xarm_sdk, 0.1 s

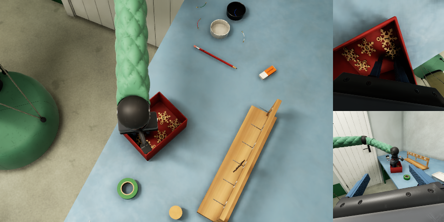R 720 -242 279, 17 98 -7, 98 -16 11, 110. L 842 200 28, -5 9 -100, -76 -65 -2, 32. Camera 1109 -34 1042, -22 31 -93, 82 57 0
right.set_servo_cartesian([719.9, -241.6, 279.0, 123.6, -82.6, 136.9])
right.set_gripper_position(850)
left.set_servo_cartesian([842.2, 200.4, 27.7, -178.8, 5.5, -49.4])
left.set_gripper_position(246)

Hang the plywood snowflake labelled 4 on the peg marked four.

right.set_servo_cartesian([720.1, -241.7, 278.8, 124.0, -82.6, 136.5])
left.set_servo_cartesian([842.3, 199.7, 23.0, -179.5, 5.7, -49.4])
